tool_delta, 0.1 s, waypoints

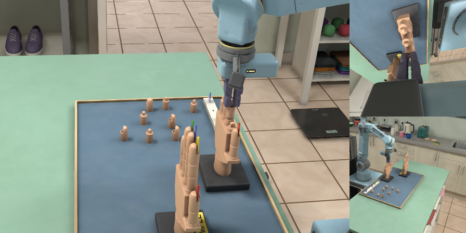R 128 492 901, 0 100 0, 99 0 15, 6. Camera 688, 2 51 86, 100 -5 0

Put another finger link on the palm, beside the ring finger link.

R500500505500500501494
